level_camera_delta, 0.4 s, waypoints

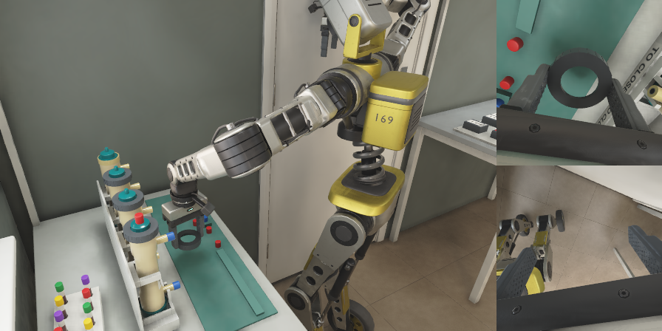R 300 277 1405, 2 100 7, 47 -7 88, 110. L -160 656 791, -1 100 0, -78 0 -63, 68. Base. Camera 1503, 0 48 88, 100 -1 0

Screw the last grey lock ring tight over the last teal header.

R499500500500500500500 L472418549503411501487 B500500500
